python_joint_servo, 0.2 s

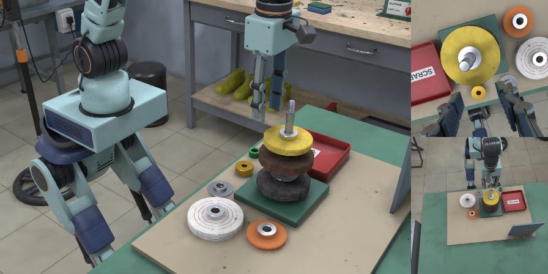R joints 5 18 7 84 -2 78 3, 525 4 215, 0 1 -100, -1 -100 -1, 50. Torso joints 289. Base. Camera 922 -691 630, -53 67 -53, 78 62 0
arm.servo_j([0.096, 0.319, 0.129, 1.464, -0.034, 1.356, 0.046])
arm.gripper.move(0.050)
torso.move(0.289)
base.move(0.000, 0.000, 0.000)

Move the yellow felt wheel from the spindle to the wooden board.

arm.servo_j([0.093, 0.335, 0.128, 1.448, -0.037, 1.355, 0.048])
